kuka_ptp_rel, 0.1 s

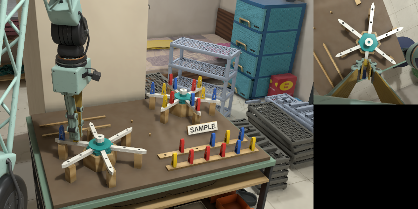R joints 30 23 130 0 27 93, 504 -271 892, 0 0 -100, -84 54 0, 11. Torso joints 22. Base. Camera -568 -77 1538, 82 -36 -45, -39 -92 5

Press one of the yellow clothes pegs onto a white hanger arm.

GRIP(32.4)
